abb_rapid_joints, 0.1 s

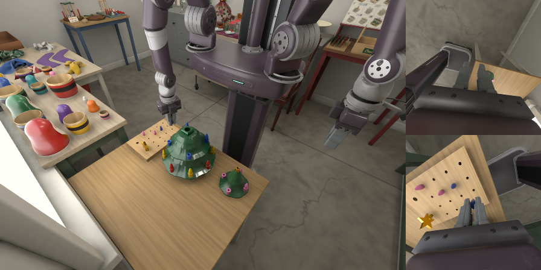R joints -2 19 75 91 1 -5 -73, 283 -179 861, 1 0 -100, -96 27 -1, 12. L joints 64 11 20 132 0 17 -148, 171 416 1051, 0 -1 -100, 99 11 -1, 22. Torso joints 827. Base. Camera 695 363 1429, -55 -46 -70, -65 76 1
T_ROB_R: MoveAbsJ [-2.5,18.5,74.7,91.2,1.2,-4.8,-73.2], vmax, fine, tool0;
T_ROB_R: g_MoveTo 11.8;
T_ROB_L: MoveAbsJ [64.1,11.2,20.1,131.9,0.3,17.4,-148.3], vmax, fine, tool0;
T_ROB_L: g_MoveTo 21.8;
Set_torso [826.9];
Set_base [0.0,0.0,0.0];

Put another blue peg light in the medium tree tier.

T_ROB_R: MoveAbsJ [-9.1,16.9,63.0,100.8,3.4,-0.9,-66.7], vmax, fine, tool0;
T_ROB_R: g_MoveTo 8.8;
T_ROB_L: MoveAbsJ [64.1,9.2,24.4,129.3,0.4,17.6,-148.3], vmax, fine, tool0;
Set_torso [830.2];
Set_base [0.1,0.0,0.0];
